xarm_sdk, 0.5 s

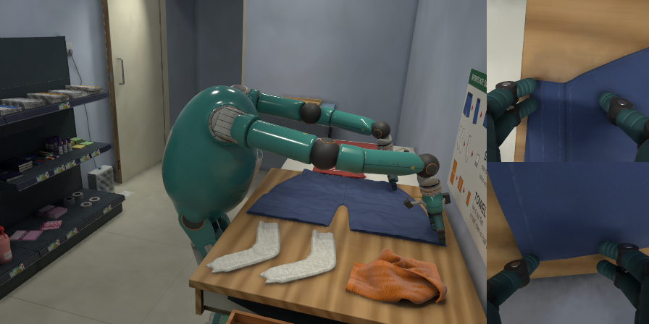R 710 -402 880, 35 -1 -94, 24 97 8, 59, tips 0 -38 145, 12 38 146, -12 38 146. L 702 4 882, 35 -2 -94, -24 -97 -6, 63, tips 0 40 146, 12 -39 147, -12 -40 147. Base. Camera 111 -1503 1476, -2 94 -33, 100 3 3
right.set_servo_cartesian([710.3, -402.0, 879.9, 175.4, 19.8, 164.6])
right.set_gripper_position(398)
right.move_thumb(0.0, -38.3, 145.2)
right.move_index(11.5, 37.8, 146.2)
right.move_middle(-11.5, 37.8, 146.2)
left.set_servo_cartesian([702.0, 3.7, 882.1, -176.1, -20.2, -15.1])
left.set_gripper_position(423)
left.move_thumb(0.0, 40.4, 145.7)
left.move_index(11.5, -39.5, 146.7)
left.move_middle(-11.5, -39.5, 146.7)
base.move(0.0, 0.0, 0.0)

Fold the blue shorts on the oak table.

right.set_servo_cartesian([710.4, -402.0, 875.8, 175.4, 19.8, 164.6])
right.set_gripper_position(404)
right.move_thumb(0.0, -38.9, 145.4)
right.move_index(11.5, 38.1, 146.2)
right.move_middle(-11.5, 38.1, 146.2)
left.set_servo_cartesian([702.4, 3.5, 879.8, -176.0, -20.2, -15.1])
left.set_gripper_position(427)
left.move_thumb(0.0, 40.7, 145.7)
base.move(0.1, -0.1, 0.0)
